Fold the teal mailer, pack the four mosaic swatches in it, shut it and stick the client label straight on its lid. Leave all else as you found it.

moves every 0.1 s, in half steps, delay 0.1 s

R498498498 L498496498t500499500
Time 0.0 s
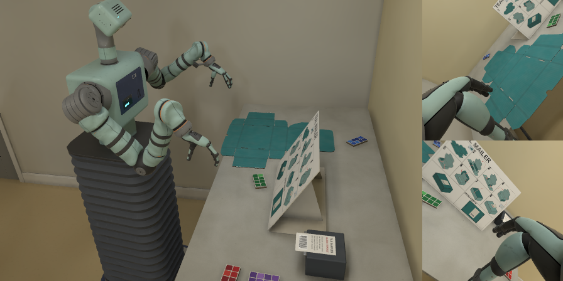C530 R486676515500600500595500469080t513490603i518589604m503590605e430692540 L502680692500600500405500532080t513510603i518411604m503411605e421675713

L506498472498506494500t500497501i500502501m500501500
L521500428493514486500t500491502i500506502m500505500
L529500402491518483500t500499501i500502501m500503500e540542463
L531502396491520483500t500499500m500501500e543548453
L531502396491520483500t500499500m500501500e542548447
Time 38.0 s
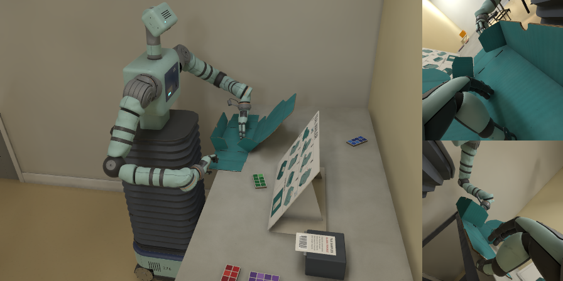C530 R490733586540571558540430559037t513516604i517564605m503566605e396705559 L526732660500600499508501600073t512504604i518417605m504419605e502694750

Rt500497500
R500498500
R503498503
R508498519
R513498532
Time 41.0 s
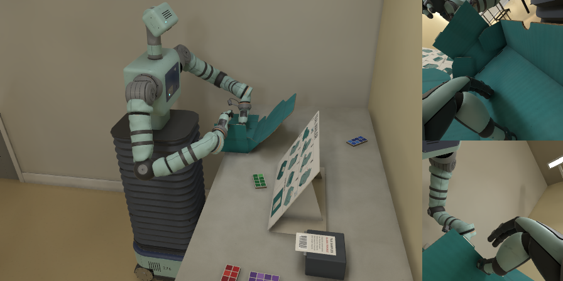C530 R510692618536550579521413545033t512517605i518563605m503562605e423711558 L527731661500600499508501600073t513504605i518417605m504417605e502693750

Rt501500500 Lt500501500
Rt500499500 L499496502
L500498502500498500500
hold
L498498500
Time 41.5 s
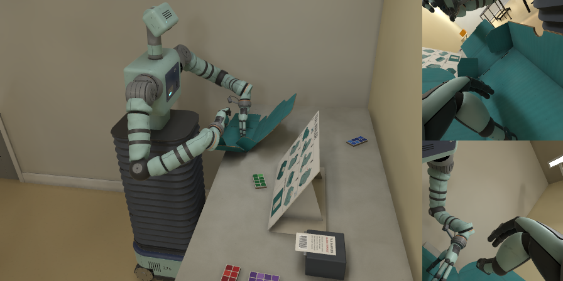C530 R508688613537552577523415547033t513517604i518563605m503562605e421707554 L527728661500600499507501600074t513505605i518417605m504417606e503692751

hold
R498496500
hold
L499498502
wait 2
R506496515476498512500t500497500i500503500m500503500 L490462519t500497500i500502500m500502500
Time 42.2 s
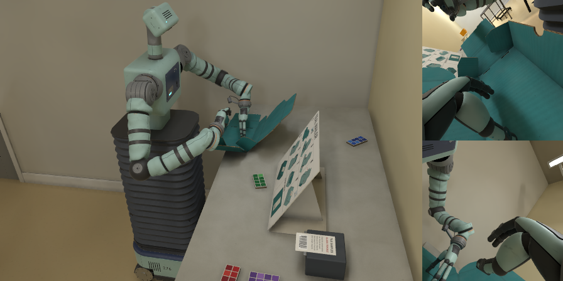C530 R508688613537552577523415547033t513516604i518563605m503562605e421707554 L527728661500600499506500600075t513505605i518417605m504417606e503692751

R513492532454496521500 L484426537t500496501i500503501m500501500
R514490536446496523500t500494500i500505500m500506500 L481416541t500490501i500507501m500503500
R515492538446498523500t500497500i500502500m500502500 L481418543t500497500i500504500m500504500e500452543
R515502540450498522500t500494500i500505500m500505500 L478430554490500502500e473464560
R516512542454498521500t500498500i500502500m500502500 L470446566476496501500t500503500i500498500m499500500
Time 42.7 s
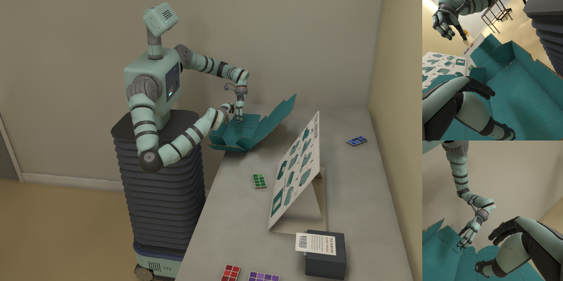C530 R511688620523582552533443575043t513512604i518567605m503567605e439687538 L523712669501600499506501600063t513497605i518423606m504420606e504681760

R517526547459500518500t500496500i500504500m500504500e601460520 L464468584460494503500t500495500i500502500m500502500
R518536553462502515500t500498500i500502500e595482538 L461484597447492502500t500502500i500498500m500499500e340514596
R521542557464502512500t500497500i500503500m500503500 L460494602443490501500t500502499e315530569
R521546555468500512500 L459498600445490500500t500505499i500496499m500497499e314546531
R519556545472500513500t500496500i500503500m500504500 L460506583445488502500m500498500e335556495
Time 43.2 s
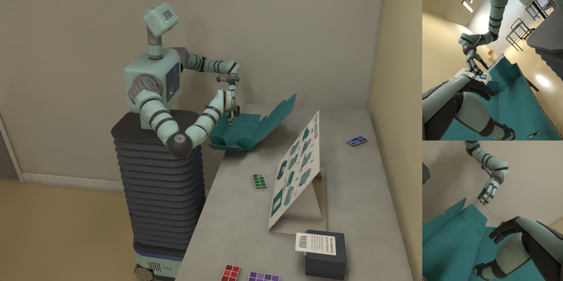C530 R516698632507598517540482590051t512508605i518571605m503572605e466676544 L514703691501592461500539592065t513499605i518422606m504421606e469681784

R518570533478500509500t500497500m500502500 L458516557448490506500t500502500i500498500m500498500
R516590515487500505500t500493500i500507500m500507500 L455530519453492511500
R513602501t500498500i500502500m500502500 L456544486458496516500t500501500i500499500
R505592497t500493500i500506500m500506500 L469550472470498513500
R501570496t500494500i500506500m500506500 L484550475481498508500
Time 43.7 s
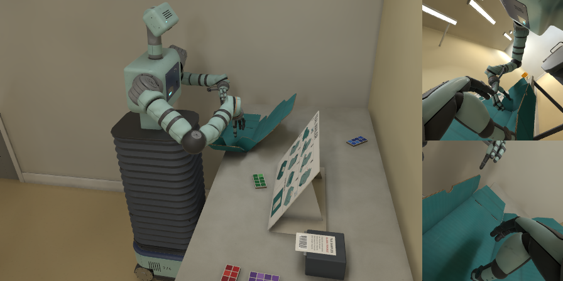C530 R521720639499600499540501592063t512502605i518578605m503578605e475683556 L503709701500564423488576563071t513502605i518419605m504419605e436697776

R500550498i500505500 L499552478
R498534499 L510548481
R500518498 L508528490
hold
Rm500501502
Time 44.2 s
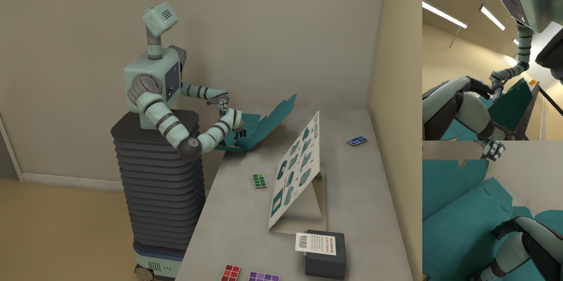C530 R522732639500600501540499592075t512495605i518583605m504582604e471690558 L503722696499557418485581556071t513503604i518418605m504419605e435705767

Rt501500500
Rm500502502
hold
L501496498
Rm499503502 L503496497
Rt501501500
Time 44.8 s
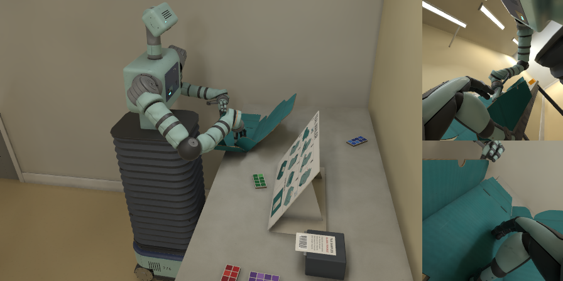C530 R522732639501600501540499592075t512495604i518583605m504582604e471690558 L503722696499557418485581557071t513503604i518418605m504419605e435705768

L502498500
Rm499503502
hold
Rm499503502 L511496504500502500500
Rm499504502 L532492507500506500500
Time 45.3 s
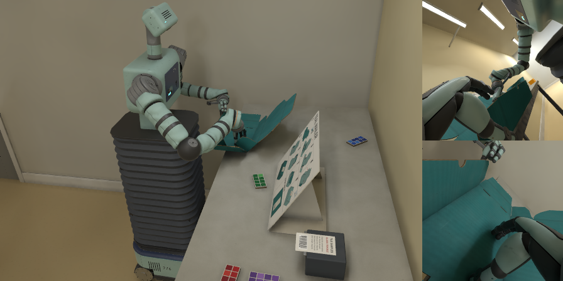C530 R522732639501600501540498592074t512496604i518583605m503582605e471690558 L503722696499557418485581557071t513503604i518418605m504419605e436705768

L548490503502510500500t500499500i500501500m500501500
R500514498 L554486494504508501500
L555486481506508501500t500498500i500502500
Rm500504501 L550490466508508500500t500494501i500504501m500502500
L539492454512508499500t499487501i500509501m500504500
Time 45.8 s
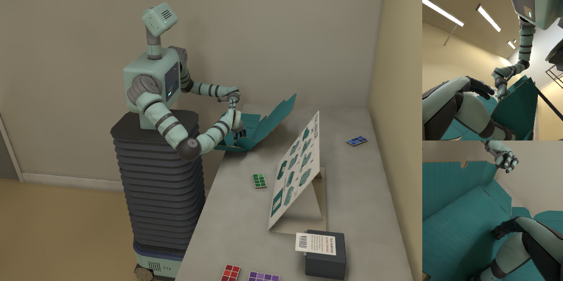C530 R522732639501600502540498592074t512496604i518583605m503582606e470690558 L516719694492560421490579561069t514502605i518420605m504420605e452705769

Rm500505501 L526494445514510497500t500477500i499514501m500507500
L511498440514512497500t499486500i500507500m500504500
L494500440512512497500t499495499i500503499m500503499
L480506447511514495500t499498499i500504499m500507500
Rm499505501 L469510454510516498500t499506499i500499499m500505500
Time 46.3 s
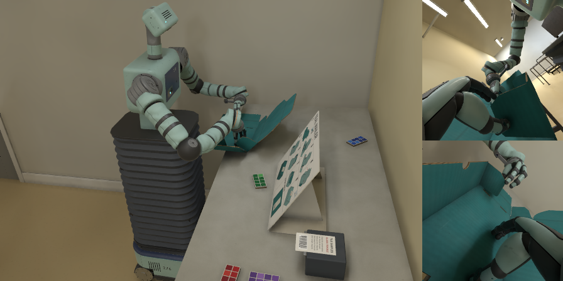C530 R522732639501600502540498592074t513496604i518583605m504583605e470690558 L519720678485569430499571570044t513486605i517432606m504426605e467706764

L463512463509520502500t500503500i500503500
L462514476511524504500t500502500m500505500
Rt501500501m499505501 L477508491509518502500i501500500m500503500
L501498504502502501500t501500500i500499500
Rm499506501 L523488521494486499500t501507500i500493500m500494500
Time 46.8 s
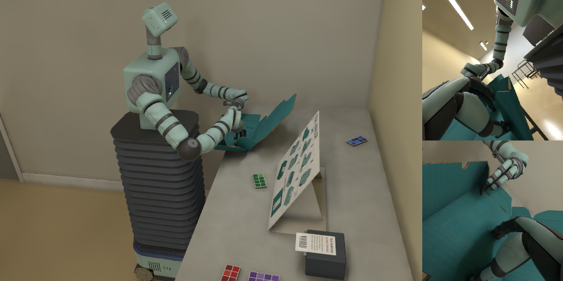C530 R522732639501600502540498592074t513496605i518583605m504583605e470690558 L511723672473575439510565575041t512488604i518434605m504433605e473706762

Rt501499500 L542480542487474497500t501508500
L553480562487474495500
Rt500501500i500498500m500501500 L552488576491486496500t500505500i500496500m500496500
Rt500505501i500495501m500498500 L558500573494504491500t500502500
Rt500506501i500495501 L576510552497524476500
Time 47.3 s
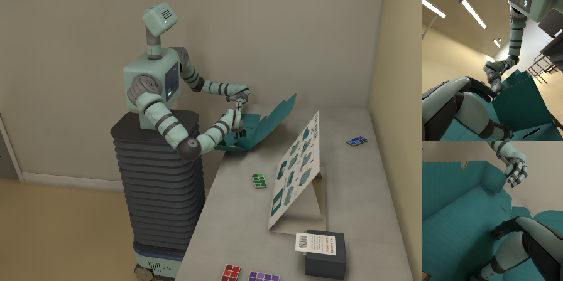C530 R522732639501600501540498592073t513496605i518582605m503583605e470690558 L524720687486570430501571570057t513496605i518427605m504426605e468704766

Rt500506501i500498501 L591514537501536467500t500499500
Rt500504501i500499500m500499501 L595516531502540465500
Rt500502500i500501500m500500501 L594516517503532470500
L593518495504518481500e603468415
Rt500501500 L570514474502510489500e572482414
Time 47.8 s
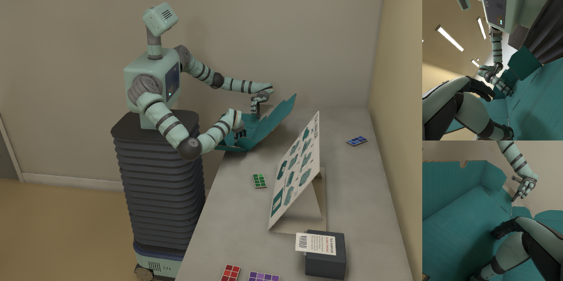C530 R522732639501600501540499592072t513496605i518580606m504582605e471690558 L548725695485572433540567563058t513496605i518426605m504425605e495697755

L529506458503504495500e533500439
Ri500502500 L502500454e501516469
Rt500501500 L488494458
Rt500499500m500500501 L477486470500498500500
Rt501500500 L465472492500498502500
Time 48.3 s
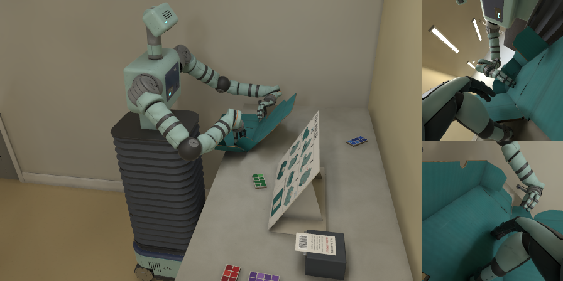C530 R522732639501600501540499592073t513496605i518581606m504582605e471690558 L553726684485574434543565562058t513496605i518425605m504425605e504697741

L468472503500498502500
Rt500502501i500500499 L484484502
L496494499
hold
hold
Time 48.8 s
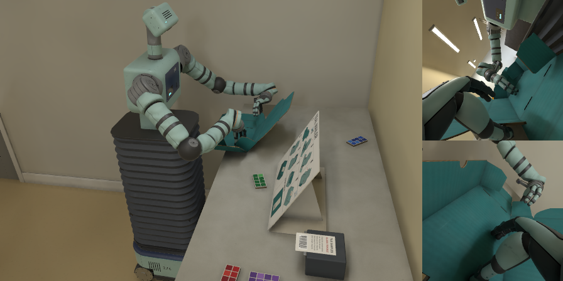C530 R522732639501600501540499592073t513496605i518581605m504582604e471690558 L548722684485574434542565563058t512496604i518425605m504425605e498700746

Ri500501500
Rt500501500
hold
L498500500
Rt500501500
Ri500501500 Lt501499500
hold
Rt500501500m500501501 L497494497500498500500
L479482490500496502500t501499500
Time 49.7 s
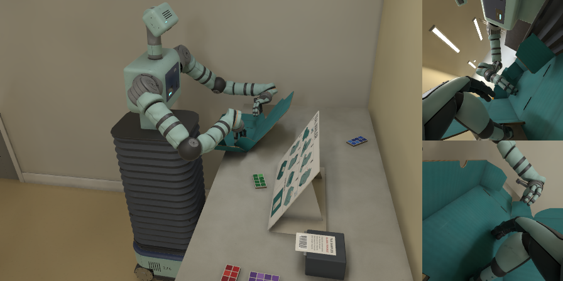C530 R522732639501600501540499592075t513495605i518582605m504582604e471690558 L548722684485573434542565563058t513496604i518425605m504425605e498700746

L461472482501494504500
L458472469499492506500t500498500
L463478457498488509500t500499500i500502500m500502500
L474488449500486508500t500495500
L483500442499484506500t500492500i500504500m500502500
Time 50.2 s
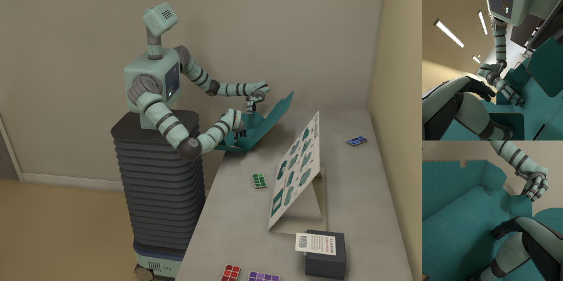C530 R522732639501600501540499592075t512495604i518583605m504582604e471690558 L539716677487573433533567567057t513496604i518426605m504426605e490705749

L495514444499480502500
L505522450499476496500t500492500i500505500m500503500
L509524461498472492500t500492500i500505500m500504500
L511520475500474492500t500492500i500505500m500505500
L502502500500494498500t500502500i500499500m500502500
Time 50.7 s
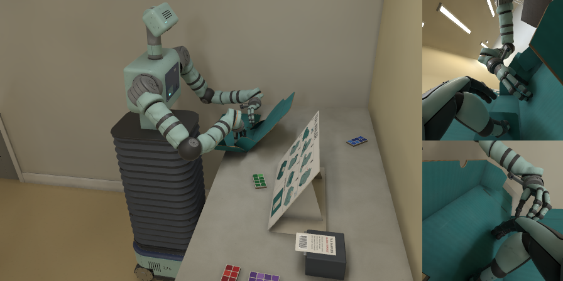C530 R522732639501600501540499592075t513495604i518583605m504582604e471690558 L540721664503573431519567572042t513486604i518433605m504430605e482713741

L492484520500516502500t500507500i500496500m500499500
L489476531508522498500t499510500m500497500
L489476531515520493500i500499500m500499500
L490486521524508480500
L496498509532496468500t500498500i500503500m500503500
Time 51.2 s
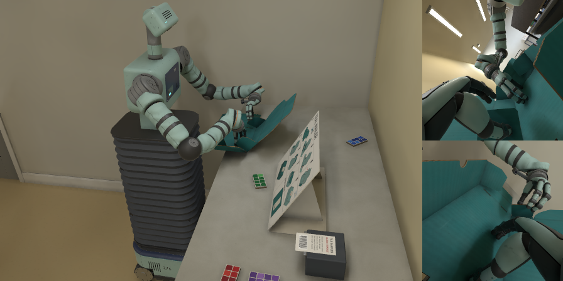C530 R522732639501600501540499592075t513495604i518583605m504582604e471690558 L538717670500578438530559575051t513494604i518430605m504430605e485709746

L499502502531490466500t500495500i500502500m500501500e490500510
L499502502530488469500t501489500i500505500m500503500
L500502502527490475500t501489499i500506499m500503499
L500504502523490482500t500489499i500507499m500505499
L503504503521488485500t500489498i500507499m500506499
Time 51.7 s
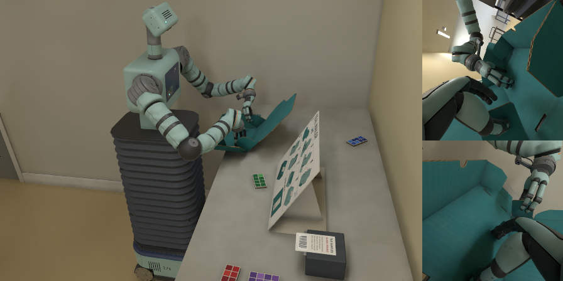C530 R522732639501600501540499592075t513495604i518583605m504582604e471690558 L538719671528589463535526590036t513484604i518437605m504434605e484708750

L503504503521488485500t500490498i500507499m500506499
L500504502524490486500t500491498i500507499m500506500
L500504502522490487500t500492498i500506499m500505500
L501502504514492491500t501492498i500506499m500505500
L501500504507496494500t501493498i500506499m500505499
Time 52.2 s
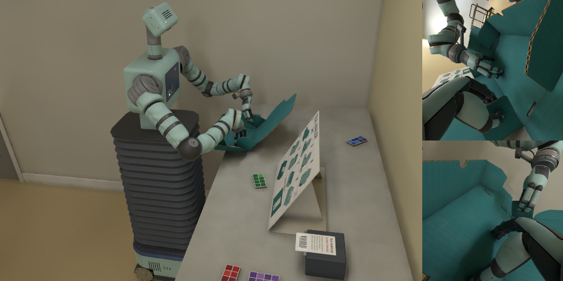C530 R522732639501600501540499592075t513495604i518583605m504582604e471690558 L539721673543589485527504596013t513471602i518447603m504443604e484707751

L501498506t501493498i500505499m500504499e495504497
L499498506500500498500t500495499i500504499m500504499
L499498504t500493498i500505498m500504499
L499498504500500498500t500493498i499505499
Lt501491497i499508498m500504500
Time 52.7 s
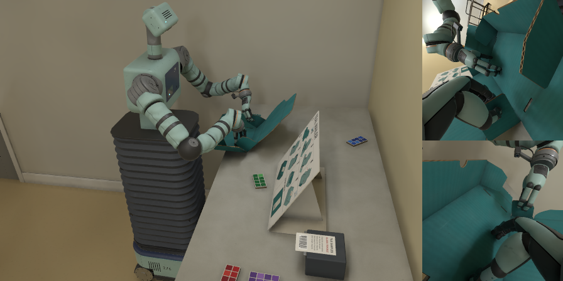C530 R522732639501600501540499592075t513495604i518583605m504582604e471690558 L540721675545588487526501597001t514464600i518452603m504449603e483708751

Lt501490496i499509497m500504499
Lt501489495i500511496m500505499
Lt502487494i500512495m500505499
Lt502486494i500513495
Lt502484493i499513495
Lt502483492i499514494m500505498
Lt502483492i499515493m500506498
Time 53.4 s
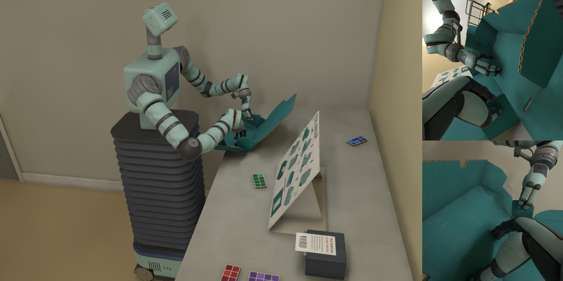C530 R522732639501600501540499592075t513495604i518583605m504582604e471690558 L540721675545588487526501597000t514463601i516453604m504453603e483708752

L500500500i501516493
L496504501
L489506505500500498500
L483512506
L479516507500500498500
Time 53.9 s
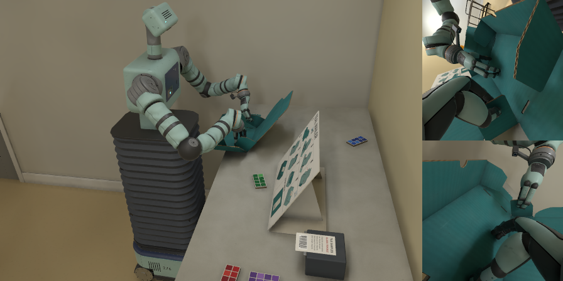C530 R522732639501600501540499592075t513495604i518583605m504583604e471690558 L538721676546588486526501597000t512463601i514453604m503453604e481708752

L479520507499500496500
R498506499t500502500i500497500m500498501 L483520506499500496500
R492470508499504502500t500509502i499493501m500496502 L490512502
R487430515499508502500t501516502i499488501m500493501e520474497 L496506501
R482408510t501520501i499487501m500492500
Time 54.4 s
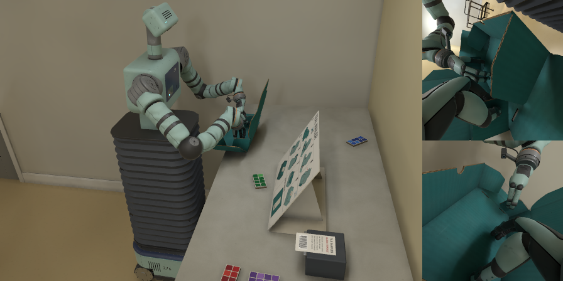C530 R521727640500600500542500591066t513500605i518578606m504580605e472689558 L534725677548586485526502596000t513463601i514453604m503454604e474711754

R475406500500502500500t500512500i500493500m500495500 Lt503483491i503517492
R472414486505506503500t499491498i501503499
R470426468512512506500t499491498i501505499
R463450439523522511500t500492499i500502499m500498500
R454472414534534515500t500501500i500497500e385504418
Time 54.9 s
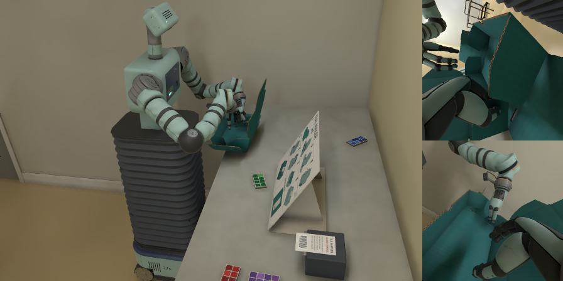C530 R514705636498600506550495586055t512506605i518573606m504574605e473677551 L533725677548586485526502596000t514463601i515453604m503454604e474711754

R449482403541540517500t500501500i500498500m500499500e356504420
R448484401543540517500t500499500i500503500m500502500e342488430
R451486403541540517500t500495500i500507500m500505500e339470445
R451488403541542517500t500497500i500505500m500503500e342454463
R449488403541542517500t500494500i500506500m500506500e344448481
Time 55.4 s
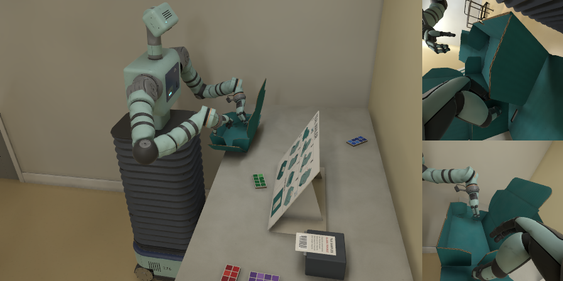C530 R500700611493589546580478556060t512503605i518575606m504576605e435674531 L533725677548586486526501596000t514463601i515453604m503454603e474711754

R450492409541540517500m500504500e354462501
R454510424541540517500t500494500i500506500m500506500e374500523
R457530438541542517500
R460542450541544517500t500495500i500505500m500506500 Lt501482492m500504499
R462548460541542517500
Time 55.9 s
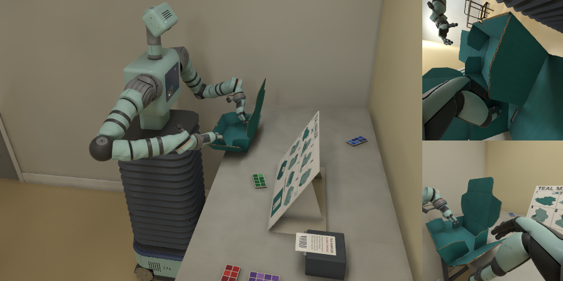C530 R488702591505564577597479511074t512496605i518583606m504583605e397670533 L533726677548586486526501596000t514463601i515453604m503454603e474711754

R465552465541540517500t500495499i500504499m500506500
R469554474537538516500m500503500
R493562504525528511500t500497499i500503499m500503500
R515566529514516507500
R514542525
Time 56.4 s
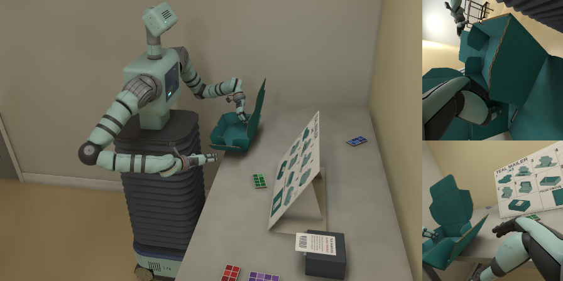C530 R483718587526538589597494474080t512490603i518589604m504589606e379684550 L533725677548586486526501597000t513463602i515453604m503454604e474711754

R504512509500502502500
hold
hold
hold
hold
R500496500
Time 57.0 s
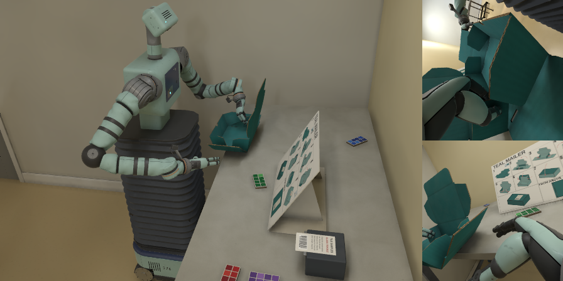C530 R484721589527537589596496473080t512490603i518589604m504590606e380688552 L533725677548586486526501597000t513463602i515453604m503454604e474711754

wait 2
R498498500
R498500500 L500502500t501482490i501518491m501503498
Re501498506 Le490492492
Re503494512 Le483484490
Re504492516 Lt500483490i499517492m500504498e481476488
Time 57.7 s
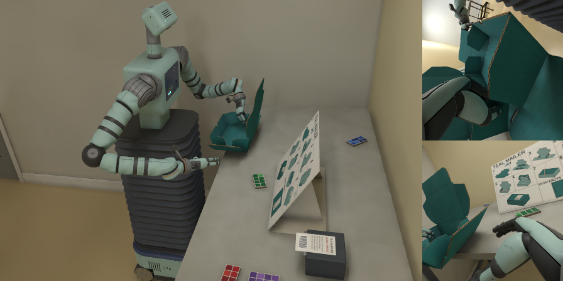C530 R484721589527537589596496473080t512490603i518589604m504590606e380688552 L533726677548586486526501597000t514463602i518453604m504454604e473710753

Re504490516 Le481474490
Re504488518 Le481472490
Re504488518 Lt499482491i498515493m500503499e483472490
R500498500e505488513 L500500500e486474491
Re504490509 Li496513494e490480492
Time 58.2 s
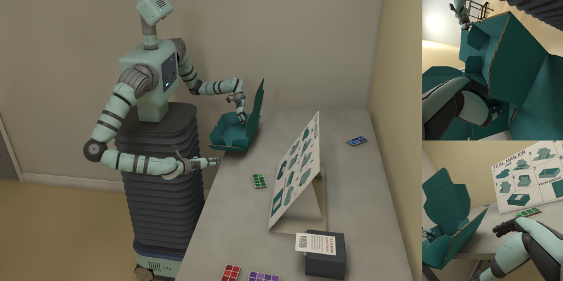C530 R484721589527537589596496473080t512490603i518589604m504590606e381685557 L533726677548586485526502597000t515464602i523454604m503454604e468703751

R500496500 L500498502t499480490i493509496
Re500496502 Le498494499
Lt502479489i496515493m500507497
L502498500
hold
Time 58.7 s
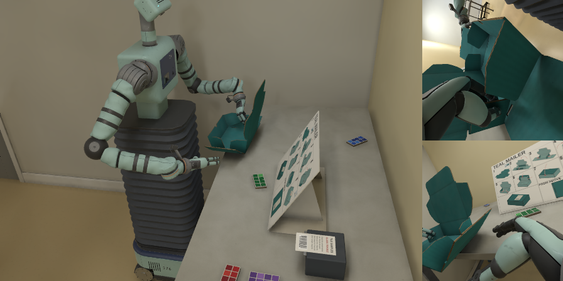C530 R484721589527537589596496473080t512490603i518589604m504590606e382683558 L533726677548586486526501596000t512463602i521454604m503452605e466700750

Lt503479489i494514494m501507497
hold
Li496515493
Lt505479489i501518491
R500498502
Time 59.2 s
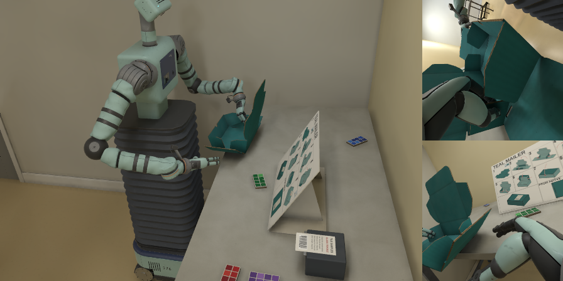C530 R484721588527537589596496473080t512490603i518589604m504590606e382683558 L533726677548586486526501596000t511463602i516454605m503453605e466700750

R502498516500500498500 L496496499
R507496541 L488496491502500500500t505479489i499516492
R510484553499498494500 L487496489
R509464547497494488500 L492498494
R507452541496492484500 L496498499t506479489i501517491
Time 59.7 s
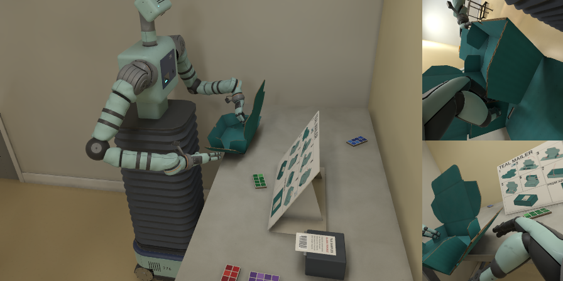C530 R486719597527537589596492474080t512490603i518589604m504590606e382685560 L532726675548586486526501597000t512464602i515454605m503454605e465700749

R508450543496492482500
R509456547496494481500
R510464553496498481500e506516515
R509470557494500483500 L499500502
R510474559490500484500 L497502503
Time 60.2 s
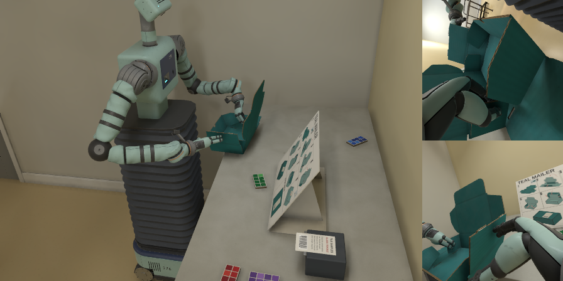C530 R489708610529537588594475479080t512490603i518589604m504590606e384687562 L531726675548586486526501597000t512464602i516454604m503454605e465701749

R510480553487500487500i500499500 L496506501
R507488539488500493500e520502487 L496514501
R503492524493500496500 L497520503
R501494514495502497500 L497524503
R500496516494504499500 L499526502
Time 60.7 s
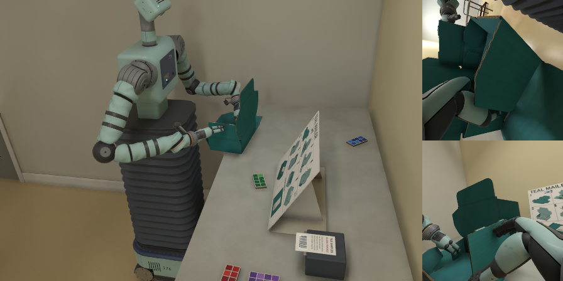C530 R491705621533542584592465481080t512490603i517589604m504590606e388689561 L530729675549586486526501596000t512464602i516454604m503454604e463701749

R501498524492504500500i501500500 L500526502t504479490i500516493m501507497
R504500534487502499500 L500524502
R506502544483500498500
R505502538485500499500m500499500
R504500518
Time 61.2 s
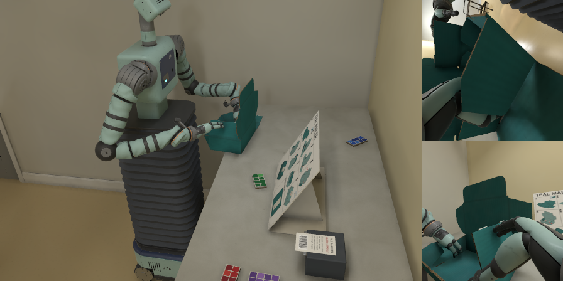C530 R491706629537550578590461483080t512490603i518589604m503591605e385696576 L530731675549586486526501597000t510465603i520455605m504455604e462702749

R503498505m501498500 L502514501502500501500
hold
Rm501498500
hold
Rm502497501
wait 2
Rm501497501
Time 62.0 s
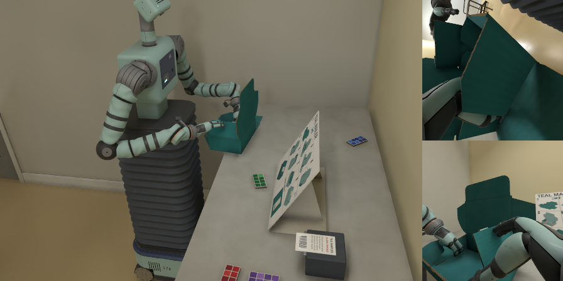C530 R491706630537552577590461483080t512490603i518589604m504590605e384698580 L530731675549586486526501597000t510465603i520455604m504455604e462702748

hold
Rm501497501
hold
hold
hold
hold
hold
Rm501496500
hold
hold
hold
Rm500498501
hold
hold
Rm499498501
hold
hold
Rm499499500
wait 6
Rm499500501
hold
hold
hold
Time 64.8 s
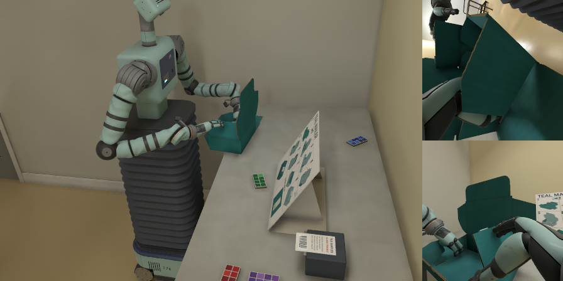C530 R491706630537551578590461483080t512490603i518589604m503589606e385698580 L530731675549586486526501597000t510465603i520455605m504455604e462702748

hold
hold
Rm500500499
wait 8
Rm500501501
hold
hold
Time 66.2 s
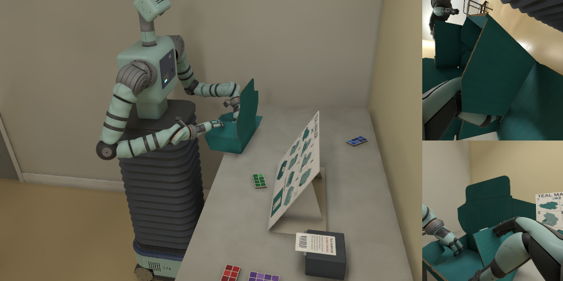C530 R491706630537552578591461483080t512490603i518589604m504589605e385698580 L530731675549586486526501597000t510465603i520455605m504455604e462702748

hold
hold
hold
hold
hold
Rm499501499
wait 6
Rm500500501
hold
hold
Rm501500500
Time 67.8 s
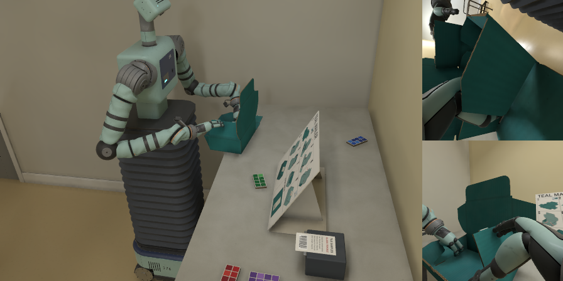C530 R491706630537552578591461483080t512490603i518589604m503590605e385698580 L530731675549586486526501597000t510465603i520455605m504455604e462702748

hold
hold
hold
hold
hold
hold
Rm500499500
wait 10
Rm501499501
hold
hold
Re512492462
Re525482431
Re529478430
Rm500499500e527480440
Re528482451
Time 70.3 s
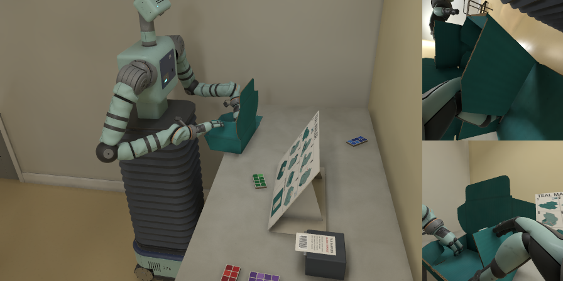C530 R491706630537552577591461483080t512490603i518589604m504590606e388695569 L530731675549586486526501597000t510465603i520455604m504455604e462702748

Re525484457
Rm500499500e524484462
Re525484466
R503500503498500500500e522486470
R491500512498508499500e485504514
